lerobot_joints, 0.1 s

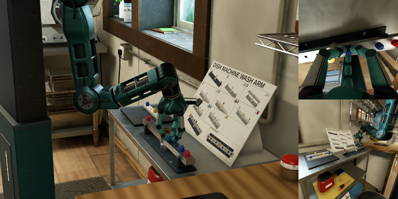R joints 41 -2 118 41 -103 116, 344 -139 73, 0 0 -100, -80 -61 0, 11, tips 0 -14 152, 12 7 152, -12 7 152. Torso joints 776. Base. Camera -440 -1240 621, 51 81 -29, 85 -53 1
{"j1.pos": 41.4, "j2.pos": -1.5, "j3.pos": 118.0, "j4.pos": 40.6, "j5.pos": -103.1, "j6.pos": 115.8, "grip.pos": 7, "thumb_x.pos": 0.0, "thumb_y.pos": -13.6, "thumb_z.pos": 151.7, "index_x.pos": 12.2, "index_y.pos": 7.1, "index_z.pos": 151.7, "middle_x.pos": -11.9, "middle_y.pos": 6.9, "middle_z.pos": 151.9, "t1.pos": 775.5, "forward.pos": 0.0, "left.pos": 0.0, "turn_left.pos": 0.0}

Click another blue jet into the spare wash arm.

{"j1.pos": 41.2, "j2.pos": -1.9, "j3.pos": 115.6, "j4.pos": 40.1, "j5.pos": -100.8, "j6.pos": 114.1, "grip.pos": 0, "thumb_x.pos": 0.0, "thumb_y.pos": 0.2, "thumb_z.pos": 144.5, "index_x.pos": -5.5, "index_y.pos": -3.0, "index_z.pos": 140.6, "middle_x.pos": 6.7, "middle_y.pos": -4.2, "middle_z.pos": 139.9, "t1.pos": 775.4, "forward.pos": 0.0, "left.pos": 0.0, "turn_left.pos": 0.0}
